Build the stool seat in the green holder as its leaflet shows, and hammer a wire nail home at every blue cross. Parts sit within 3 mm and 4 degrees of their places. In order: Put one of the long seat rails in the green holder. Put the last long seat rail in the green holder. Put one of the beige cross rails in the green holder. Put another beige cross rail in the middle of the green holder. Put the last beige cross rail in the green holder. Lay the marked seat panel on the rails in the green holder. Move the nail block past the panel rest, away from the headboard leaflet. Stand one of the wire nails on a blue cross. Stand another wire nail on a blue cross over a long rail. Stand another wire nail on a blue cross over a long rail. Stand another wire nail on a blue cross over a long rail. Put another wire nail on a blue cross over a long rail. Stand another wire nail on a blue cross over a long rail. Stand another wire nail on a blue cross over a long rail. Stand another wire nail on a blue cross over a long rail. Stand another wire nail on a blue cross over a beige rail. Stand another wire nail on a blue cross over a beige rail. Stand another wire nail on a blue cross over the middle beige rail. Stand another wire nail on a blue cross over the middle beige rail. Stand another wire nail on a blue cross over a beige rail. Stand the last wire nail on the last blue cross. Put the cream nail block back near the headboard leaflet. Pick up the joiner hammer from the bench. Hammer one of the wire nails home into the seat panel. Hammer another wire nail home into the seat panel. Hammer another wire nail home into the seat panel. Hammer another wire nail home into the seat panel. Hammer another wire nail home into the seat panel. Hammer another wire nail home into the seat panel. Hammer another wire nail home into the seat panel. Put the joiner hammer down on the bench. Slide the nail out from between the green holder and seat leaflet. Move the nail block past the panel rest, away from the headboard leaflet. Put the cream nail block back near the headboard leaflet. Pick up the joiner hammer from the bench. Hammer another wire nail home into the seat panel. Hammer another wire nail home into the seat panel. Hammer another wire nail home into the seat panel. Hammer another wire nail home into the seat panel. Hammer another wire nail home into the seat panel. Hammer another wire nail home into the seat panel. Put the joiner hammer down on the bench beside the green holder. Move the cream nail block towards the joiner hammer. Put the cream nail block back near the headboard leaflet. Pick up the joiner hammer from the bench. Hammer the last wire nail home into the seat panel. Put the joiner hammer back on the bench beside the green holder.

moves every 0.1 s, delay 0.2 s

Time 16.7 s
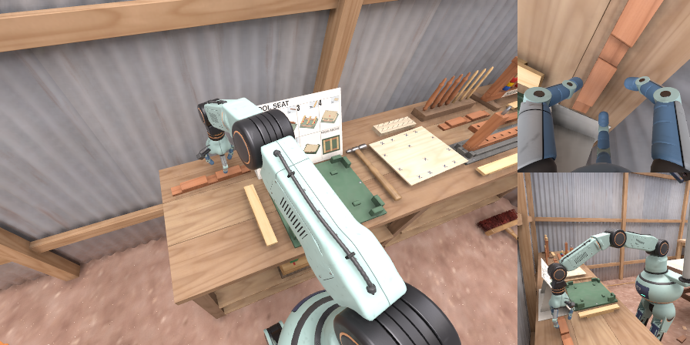C551 R460672404500600500461500592070t500457647i537521647m463521647e502575336 E479551

hold
R499508499
R498517499
R498521499
R498520499
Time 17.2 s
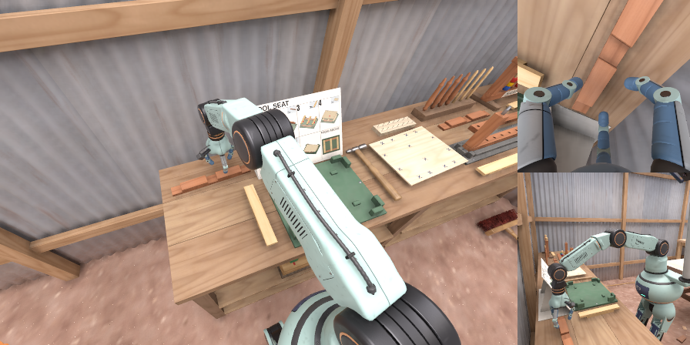C551 R460672404500600500461500592070t500457647i537521647m463521647e502576336 E479551

R499518499
R500516499
R500514500
R500513500
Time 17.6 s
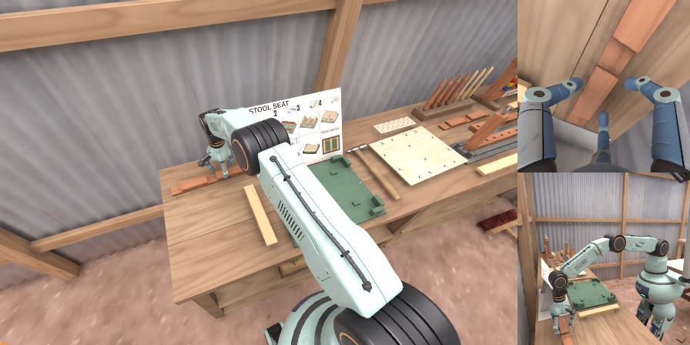C551 R460682403500600500461500592070t500457647i537521647m463521647e501582336 E479551

R500508501
R500502500
hold
hold
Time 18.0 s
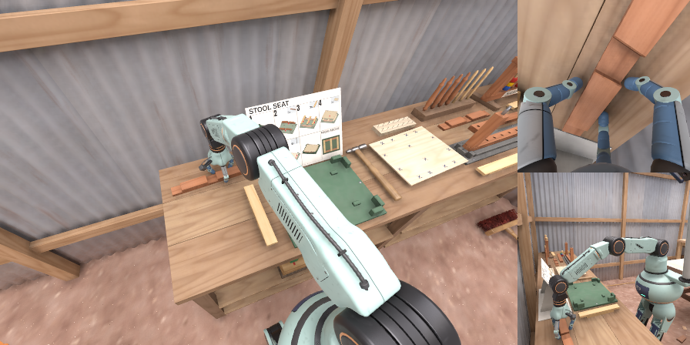C551 R459687403500600500461500592070t500457647i537521647m463521647e500586337 E479551

hold
Rt500505500i496498500m504498500
hold
Rt500505500i496498500m504498500
Rt500505500i496498500m504498500
